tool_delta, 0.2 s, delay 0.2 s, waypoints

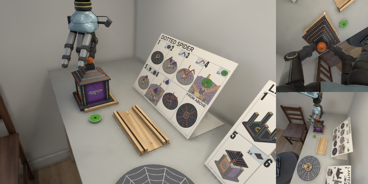R -193 273 720, 0 100 0, -20 0 -98, 39, tips 0 -32 176, 30 125 157, 0 30 178, -30 124 157. Base. Camera 479, 2 52 86, 100 -3 0

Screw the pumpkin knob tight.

R500500499500500500489t500505500i500500500m500495500r500500500 B500500500
